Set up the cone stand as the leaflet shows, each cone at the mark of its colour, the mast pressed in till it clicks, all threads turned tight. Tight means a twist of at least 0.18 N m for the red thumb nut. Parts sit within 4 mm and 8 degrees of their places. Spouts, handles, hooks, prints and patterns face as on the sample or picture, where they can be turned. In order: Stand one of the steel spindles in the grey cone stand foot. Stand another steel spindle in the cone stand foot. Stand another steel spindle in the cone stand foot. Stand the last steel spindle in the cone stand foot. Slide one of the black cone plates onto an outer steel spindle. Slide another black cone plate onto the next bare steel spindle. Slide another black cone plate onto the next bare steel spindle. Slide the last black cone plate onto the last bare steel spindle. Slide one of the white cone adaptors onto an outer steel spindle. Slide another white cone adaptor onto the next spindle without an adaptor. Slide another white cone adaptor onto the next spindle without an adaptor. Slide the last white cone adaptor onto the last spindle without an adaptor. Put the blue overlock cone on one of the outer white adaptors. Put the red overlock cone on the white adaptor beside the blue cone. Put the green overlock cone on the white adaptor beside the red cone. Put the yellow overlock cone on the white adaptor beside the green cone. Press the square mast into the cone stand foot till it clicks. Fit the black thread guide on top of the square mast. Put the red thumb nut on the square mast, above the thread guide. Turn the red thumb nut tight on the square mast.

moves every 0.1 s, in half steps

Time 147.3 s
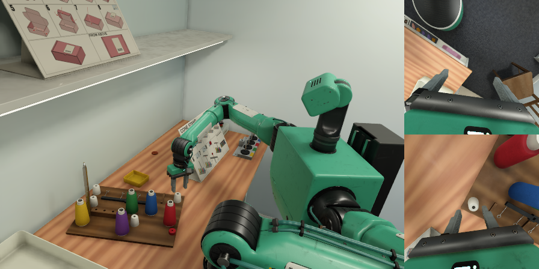C526 R491700521500600500416500445049e540625597 L517626324500600500507500400110e607579300

hold
R498508501500498500500
R494520500
R496534500
R498542501
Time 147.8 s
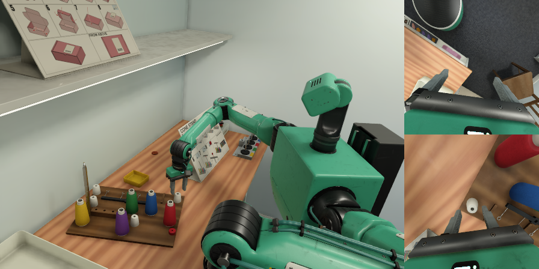C526 R490704521500600500417500444049e539626596 L517626324500600500507500400110e607579300

R501544502
R501540502
R501532502
R503520501e494502496
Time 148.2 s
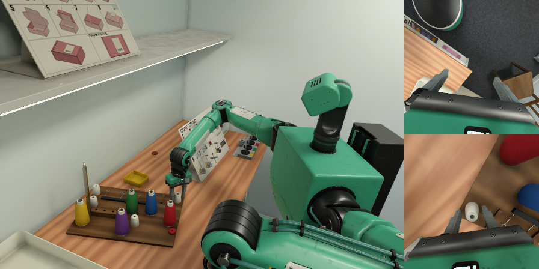C526 R489712521500600500417500444049e538630595 L517626324500600500507500400110e607579300

R502510499
hold
hold
R503498501500500500460
